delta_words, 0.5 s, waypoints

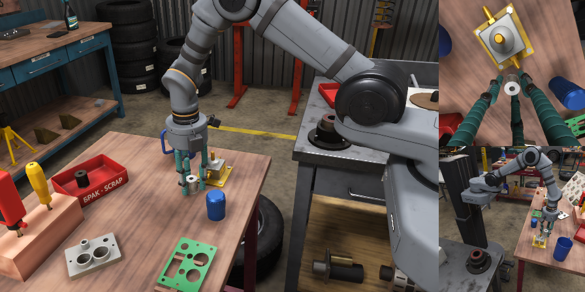R -91 560 720, 0 100 0, 99 0 -12, 42. Base. Camera 582, -2 52 85, 100 3 0

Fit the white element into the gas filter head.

R right 0 tipaway 0 close 18 B500500500
